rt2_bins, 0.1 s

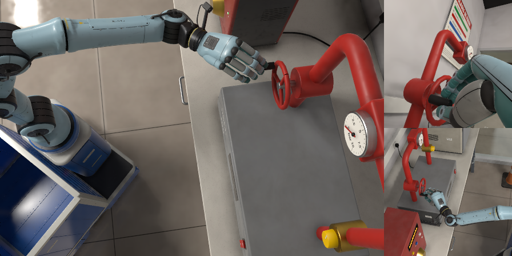R 729 -566 1190, 22 -87 -44, -18 -48 86, 15, tips 19 39 148, 24 73 150, 5 71 150, -15 65 145, -33 67 130. Camera 295 -662 2093, 20 14 -97, 60 -80 1

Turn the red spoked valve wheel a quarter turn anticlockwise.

0 113 132 124 134 120 128 224 128 128 128 128 129 128 128 129 128 128 129 128 128 129 128
